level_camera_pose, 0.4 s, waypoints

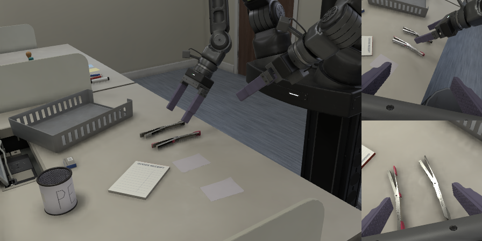R -30 447 1068, -56 78 -26, -42 1 91, 110. L 177 300 863, -52 65 56, 69 -7 72, 110. Camera 517, -2 41 91, 100 5 0
R492612517444578474458501591110 L544575466448565556569493572110

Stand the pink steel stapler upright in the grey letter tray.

R500612505434570471460500592110 L544575466448565556569494572110
